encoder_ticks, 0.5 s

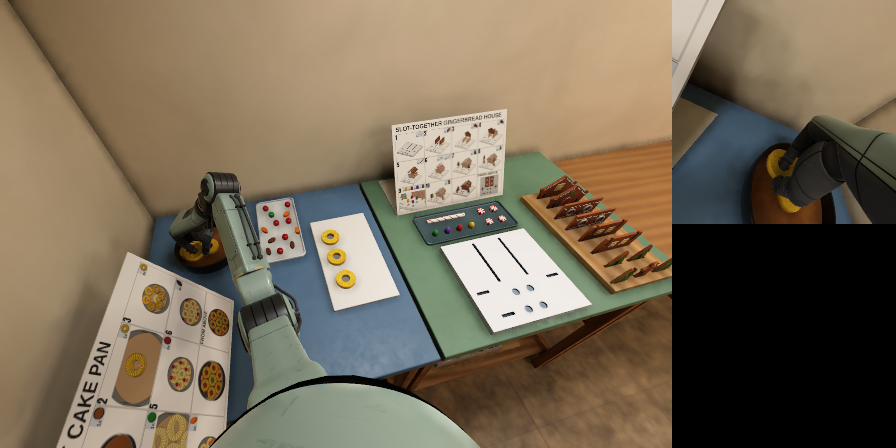R joints -30 41 69 31 -89 -54, 607 435 67, 0 0 -100, 2 100 0, 2, tips 20 43 148, 21 72 150, 8 54 76, -14 51 67. Torso joints 668. Base. Camera 109 6 766, 67 5 -74, 7 -100 0
1708,2510,2833,2399,1038,1433,2,20,43,148,21,72,150,8,54,76,-14,51,67,668,0,0,2048

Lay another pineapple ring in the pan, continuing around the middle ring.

1710,2499,2833,2401,1049,1425,0,20,54,144,23,59,146,8,53,76,-14,51,67,668,0,0,2048
